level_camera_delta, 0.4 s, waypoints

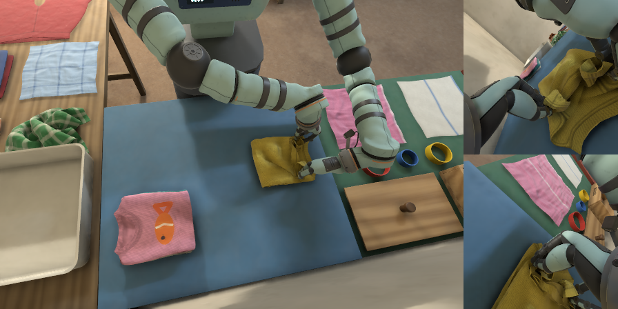R 247 647 333, -31 95 -5, 95 31 2, 0, tips 10 37 104, 18 36 103, 3 46 105. L 249 645 211, -31 95 -5, 92 31 24, 2, tips 13 -28 106, 19 -42 105, 5 -44 106. Base. Camera 681, 5 92 38, 100 -6 0

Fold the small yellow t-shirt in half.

R505504505503500485533t502479501i500524503m500517500 L506504500503500486531t500512499i498479500m498482499 B500500500
